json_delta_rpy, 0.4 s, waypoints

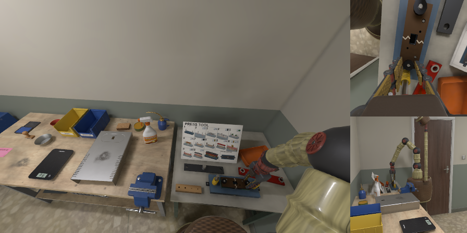R 369 -239 938, 0 0 -100, 98 18 0, 33. Base. Camera 58 193 1753, 73 3 -68, 5 -100 0

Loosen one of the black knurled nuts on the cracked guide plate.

{"arm": {"position": {"x": 0.7, "y": -0.1, "z": -0.8}, "rotation": {"roll": 0.0, "pitch": -0.1, "yaw": -49.9}}, "base": {"forward": 0.1, "left": -0.1, "turn_left": 0.0}}
